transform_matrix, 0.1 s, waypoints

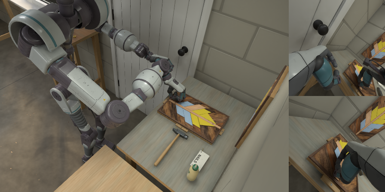R 605 181 886, 9 -19 -98, 99 -5 11, 0, tips 24 49 133, 28 65 135, 9 55 81. L 470 350 937, 63 -67 -40, -72 -69 1, 2, tips 24 -42 134, 27 -74 136, 9 -54 93. Base. Camera 787 -750 1897, -27 63 -73, 90 43 3
right matrix: 0.070 0.993 0.095 0.605 0.981 -0.052 -0.188 0.181 -0.181 0.106 -0.978 0.886; gripper: 0.000; thumb: 0.024 0.049 0.133; index: 0.028 0.065 0.135; middle: 0.009 0.055 0.081
left matrix: 0.283 -0.723 0.630 0.470 -0.282 -0.690 -0.666 0.350 0.917 0.010 -0.399 0.937; gripper: 0.002; thumb: 0.024 -0.042 0.134; index: 0.027 -0.074 0.136; middle: 0.009 -0.054 0.093
base: 0.000 0.000 0.000

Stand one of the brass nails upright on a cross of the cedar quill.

right matrix: 0.064 0.994 0.087 0.605 0.983 -0.047 -0.177 0.181 -0.172 0.096 -0.980 0.891; thumb: 0.025 0.051 0.131; index: 0.029 0.063 0.134
left matrix: 0.275 -0.721 0.636 0.470 -0.295 -0.693 -0.657 0.350 0.915 -0.007 -0.404 0.937
